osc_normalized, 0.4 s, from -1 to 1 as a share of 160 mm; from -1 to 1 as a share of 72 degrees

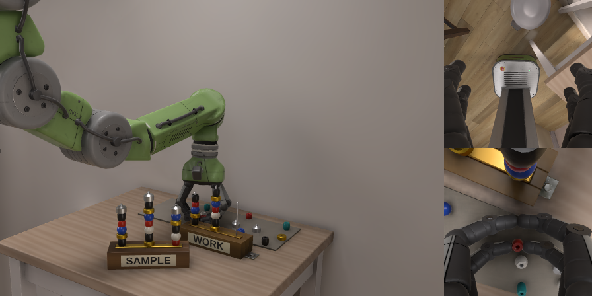R 369 -529 833, -14 5 -99, 30 95 0, 0, tips 18 -7 131, 18 6 131, -18 13 130, -18 -15 130. L 459 -10 987, 0 0 -100, 0 -100 0, 126, tips 18 74 147, 18 -74 147, -18 -74 147, -18 74 147. Base. Camera -658 -377 1253, 96 -18 -23, -18 -98 3

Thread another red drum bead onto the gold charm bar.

[-0.139, -0.062, 0.514, 0.001, 0.000, 0.133, 1.00, 0.000, 0.009, -0.002, 0.000, -0.010, -0.001, 0.000, -0.006, -0.003, 0.000, 0.010, 0.000, 0.000, 0.000, 0.000, 0.000, 0.000, 0.000, -1.00, 0.000, 0.000, 0.000, 0.000, 0.000, 0.000, 0.000, 0.000, 0.000, 0.000, 0.000, 0.000, 0.000, 0.000, 0.000]
